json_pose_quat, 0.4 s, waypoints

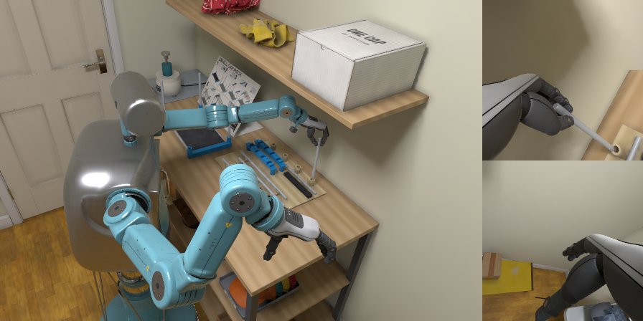R 438 -515 512, 9 -1 -100, 98 -17 9, 96, tips 15 -12 123, 21 106 124, 4 106 125. L 769 223 238, 24 -1 -97, -97 4 -24, 3, tips 15 -37 124, 24 -56 125, 6 -55 124. Base. Camera 234 -960 1122, 14 77 -62, 99 -15 4
{"right": {"position": [0.438, -0.515, 0.512], "rotation": [0.033, 0.764, 0.644, 0.029], "gripper": 0.096, "thumb": [0.015, -0.012, 0.123], "index": [0.021, 0.106, 0.124], "middle": [0.004, 0.106, 0.125]}, "left": {"position": [0.769, 0.223, 0.238], "rotation": [0.082, -0.688, 0.716, -0.086], "gripper": 0.003, "thumb": [0.015, -0.037, 0.124], "index": [0.024, -0.056, 0.125], "middle": [0.006, -0.055, 0.124]}, "base": [0.000, 0.000, 0.000]}

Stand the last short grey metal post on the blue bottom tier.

{"left": {"position": [0.765, 0.226, 0.246], "rotation": [0.082, -0.685, 0.719, -0.086], "gripper": 0.000, "thumb": [0.017, -0.052, 0.118], "index": [0.022, -0.046, 0.122], "middle": [0.005, -0.049, 0.122]}}
